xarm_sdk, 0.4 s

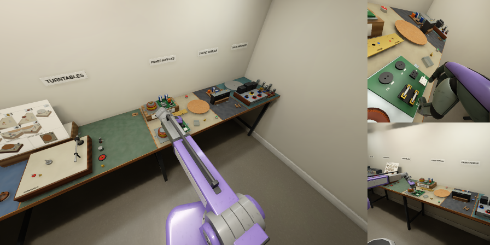R 716 89 95, 1 -3 -100, 32 -95 3, 22, tips 18 20 116, 16 79 118, 6 36 87, -8 31 79, -18 32 70. Base. Camera 36 158 836, 69 -12 -72, -17 -99 0
arm.set_servo_cartesian([715.9, 88.7, 95.0, 178.4, -0.1, 18.6])
arm.set_gripper_position(204)
arm.move_thumb(18.3, 20.4, 115.9)
arm.move_index(15.9, 79.5, 118.0)
arm.move_middle(6.4, 36.1, 87.0)
arm.move_ring(-8.3, 31.1, 78.6)
arm.move_little(-18.1, 32.2, 70.4)
base.move(0.0, 0.0, 0.0)

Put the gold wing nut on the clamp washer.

arm.set_servo_cartesian([715.9, 88.7, 94.9, 178.4, -0.1, 18.6])
arm.set_gripper_position(589)
arm.move_thumb(16.1, -9.7, 122.2)
arm.move_index(15.5, 103.1, 119.1)
arm.move_middle(6.3, 35.9, 86.6)
arm.move_ring(-8.3, 31.0, 78.3)
arm.move_little(-17.9, 32.1, 71.1)
base.move(-0.1, -0.2, 0.0)
